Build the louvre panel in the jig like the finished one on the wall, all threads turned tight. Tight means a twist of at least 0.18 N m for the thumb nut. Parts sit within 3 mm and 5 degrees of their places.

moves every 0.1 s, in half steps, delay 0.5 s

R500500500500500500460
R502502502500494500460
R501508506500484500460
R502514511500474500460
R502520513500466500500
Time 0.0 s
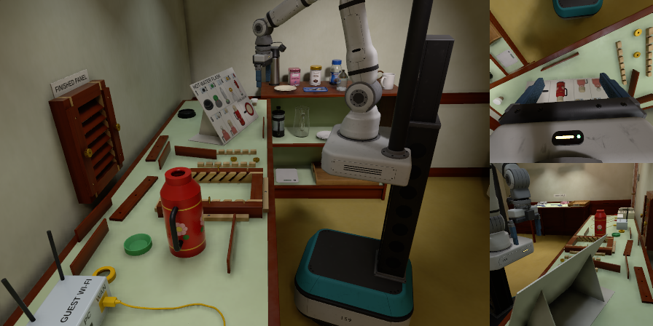C526 R519585624500600500462500408110e588487577

R501522515500462500500
R502520513500462500500
R502520513500460500500
R502522513500460500500
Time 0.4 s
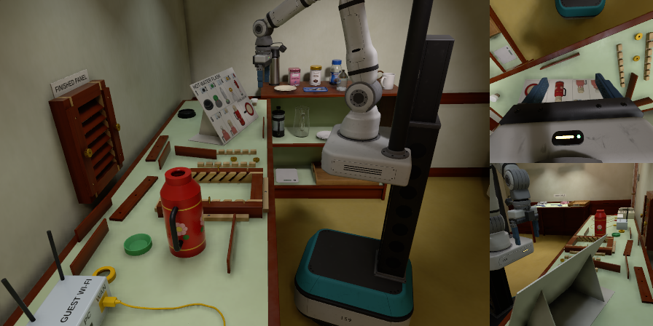C526 R519587626500600500475500403079e587487578

R501522515500462500500
R501522515500462500500
R504522513500460500500
R502522511500460500500
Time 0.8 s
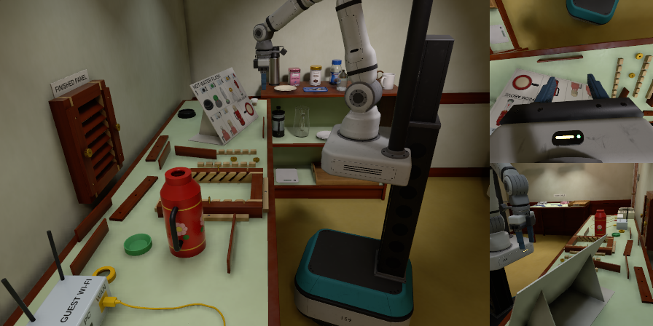C526 R519592629500600500505500400062e585488581

R502520513502462500500
R502522513502462500500
R504522513500462500500
R502522513500462500500
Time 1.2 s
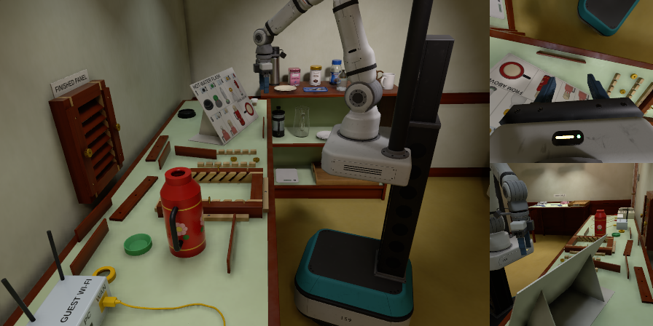C526 R520597632500600500534500406062e582490584

R502522513500460500500
R502522511500460500500
R502522513500462500500
R502522513500462500500
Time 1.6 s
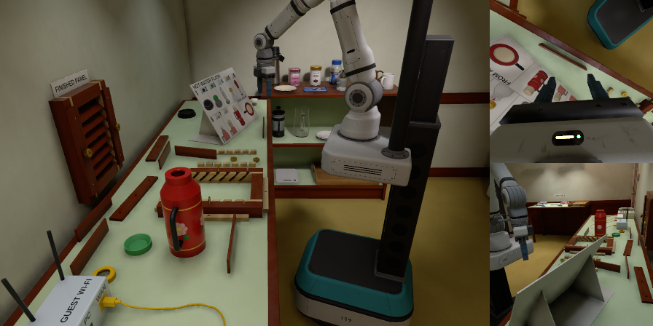C526 R520601634500600500556500417062e580491586

R502522513500460500500
R502522511500460502500
R502522509500462502500
R503524507500462500500
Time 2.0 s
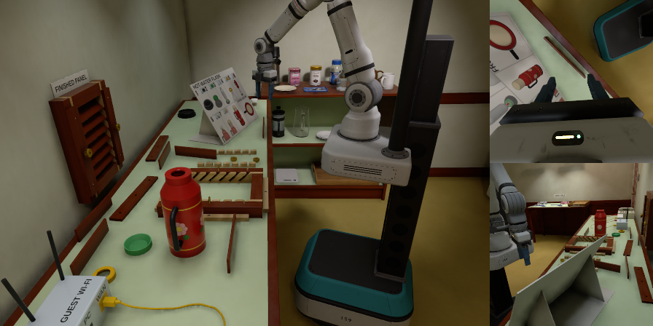C526 R520606637500600500578500437062e578493589

R501526504500462500500
R500524502500462500500
R500520502502468500500
R500514500502478500500
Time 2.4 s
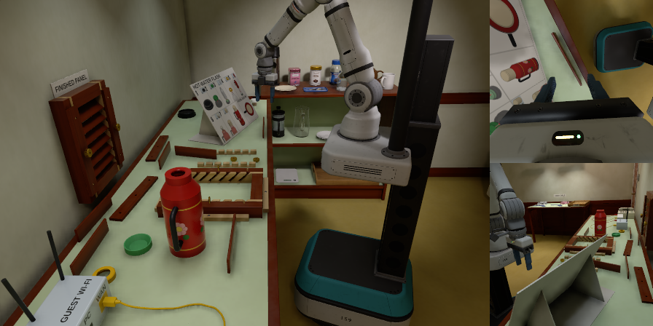C526 R521611639500600500594500465062e576494592

R500508500500488500500
hold
R500500500500498500500
hold
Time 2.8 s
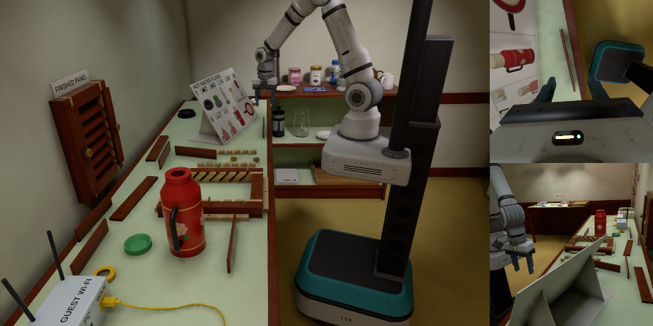C526 R521616640500600500599500488062e573496594

hold
hold
hold
hold
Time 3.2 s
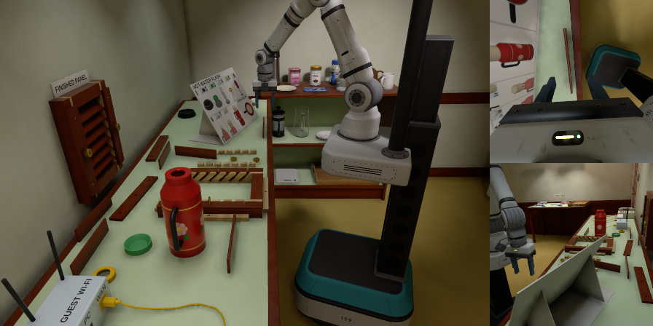C526 R521617640500600500600500494062e573496595

hold
R498520502500500500460
R496542501500502500460
R494564499500502500460
R492570498500500500460
R494566499500500500468
R498554500
R500542498
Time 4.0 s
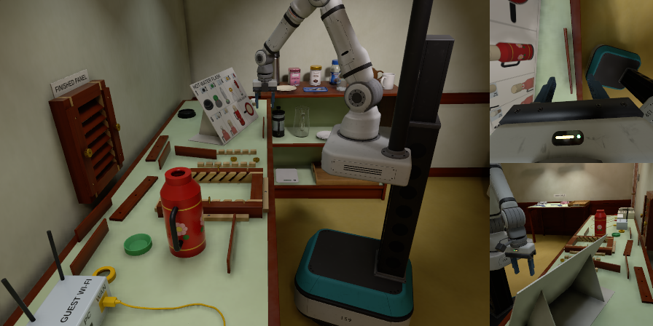C526 R520621640500600500600500494059e570498597

R500532498
R500518500
hold
hold
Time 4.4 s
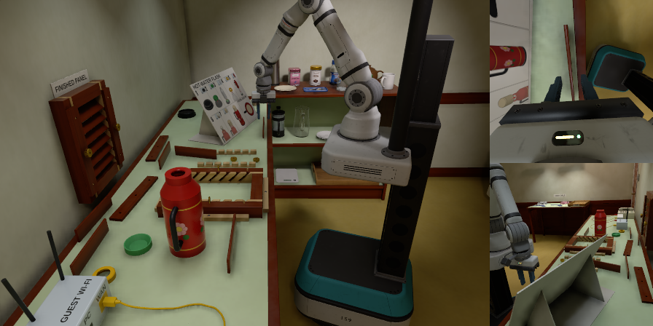C526 R519635640500600500600500494023e563504602

R500498500500500500481
hold
hold
hold
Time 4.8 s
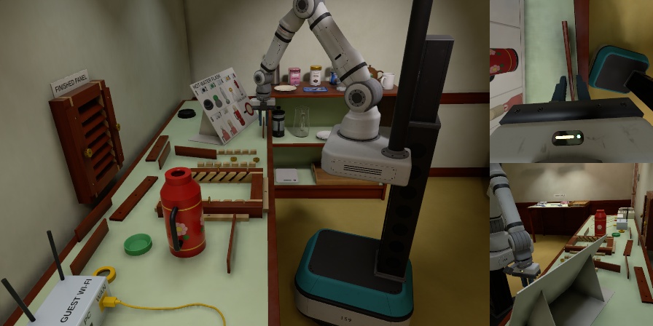C526 R519639640500600500600500494018e561507604

hold
hold
hold
hold
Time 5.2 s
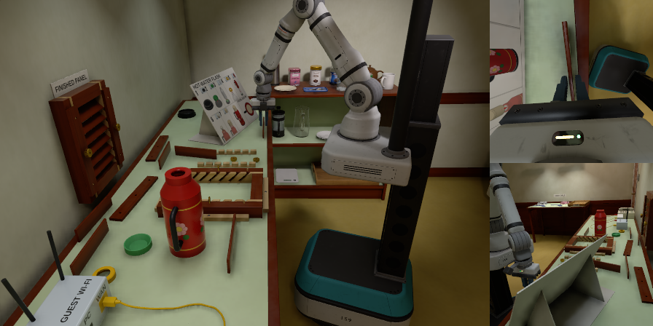C526 R519639640500600500600500494007e561506604

R500470500
R499442496
R493424474
R483428450
R474452424
R468476404
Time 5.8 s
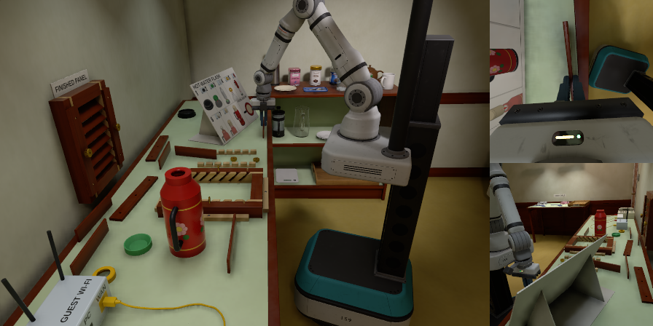C526 R519635640500600500600500494006e562505603

R466486393
R466484393
R468480394
R468478394
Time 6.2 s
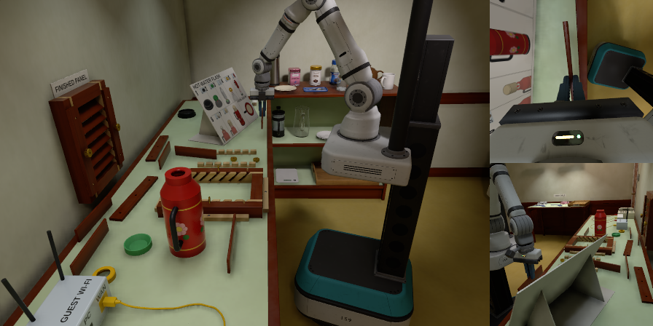C526 R516623630500600501600500493006e567498593

R468478394498500502500
R468476394499500506500
R465476395500500512500
R463474395500500518500
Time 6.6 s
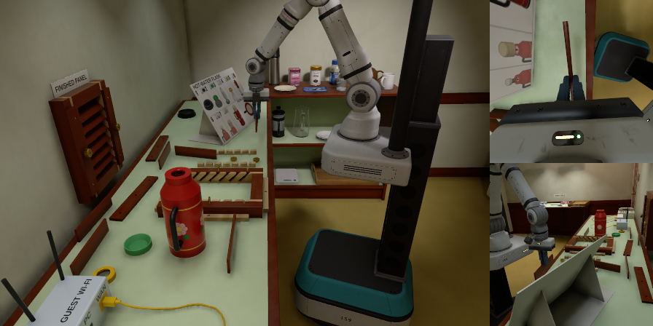C526 R508619605500600501600500494006e567495581

R461476395500500522500
R461474395499500524500
R461476395499500526500
R461478395501500527500
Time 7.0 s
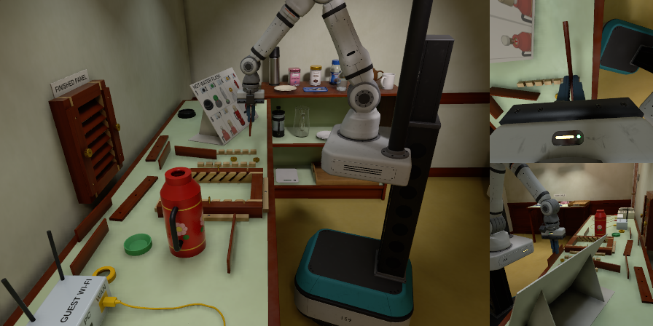C526 R501615585496600501600504494006e569492571

R459482394501498525500
R460484392499498524500
R460488392499500524500
R462494391499500524500
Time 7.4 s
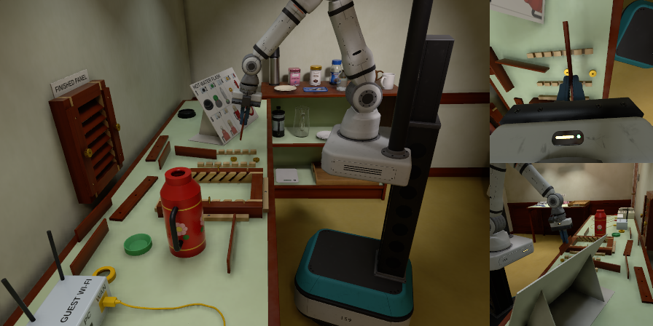C526 R492609559476597502597524493006e574490562

R462500391499498524500
R462506393501500525500
R465518397501500525500
R465528397499500524500
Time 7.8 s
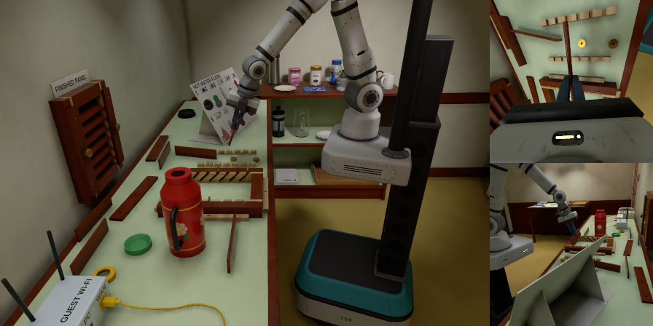C526 R485606540462592503592538494006e574491554

R464538401499500524500
R463544407501500525500
R460558425501500525500
R461570448499500524500
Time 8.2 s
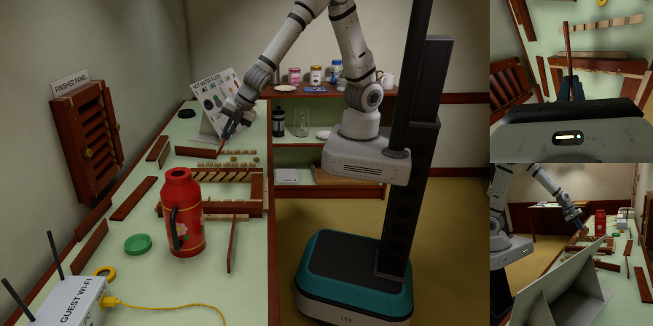C526 R477608517446584504584555495006e568495543

R468564473499500516500
R479546492500500508500
R491522504
R497508504
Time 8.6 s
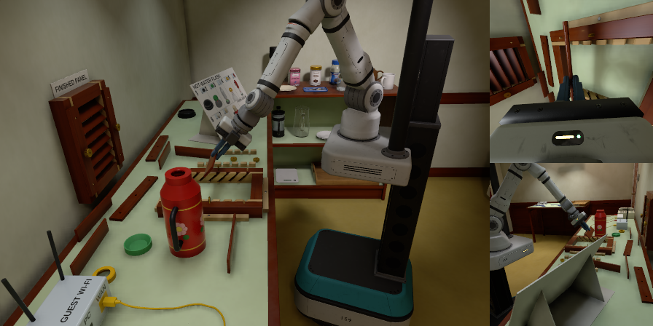C526 R468617497432573505573569496006e559505528

R500500502
hold
hold
hold
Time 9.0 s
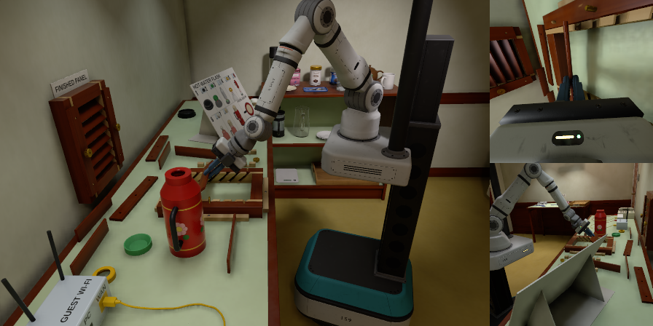C526 R464628493426567504567574496006e551513522

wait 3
R490506500500500502500
R478512500
R471518501
R473518501500500502500
R475518501
